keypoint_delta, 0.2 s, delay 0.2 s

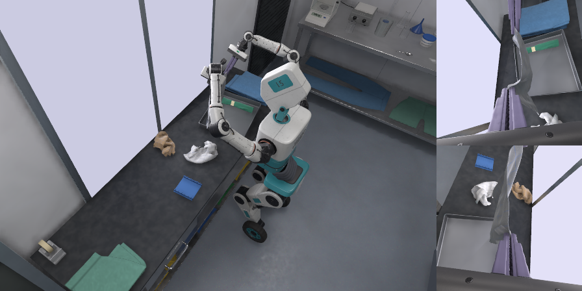R 121 1237 1594, -46 81 -36, -82 -24 52, 2. L 23 1174 1405, -6 82 56, 90 29 -33, 3. Base. Camera 1639, 4 78 62, 100 -6 0

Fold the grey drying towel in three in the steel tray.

R499493528496510531503510526 L508518537488510481480507483
